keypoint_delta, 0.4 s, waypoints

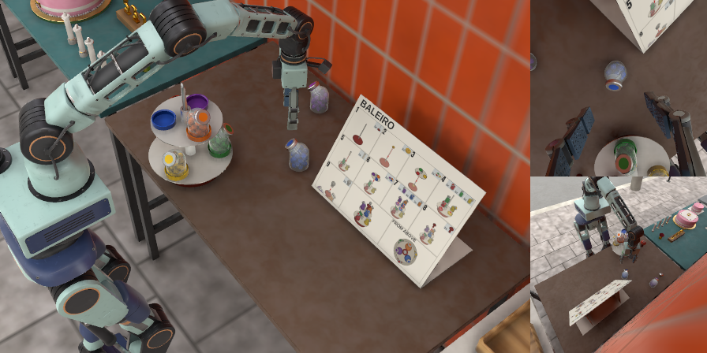R 63 1252 1329, -2 100 0, 9 0 -100, 80. Base. Camera 1463, 0 75 66, 100 0 0

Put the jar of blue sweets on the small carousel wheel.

R526619500530498502478500504 B500500500
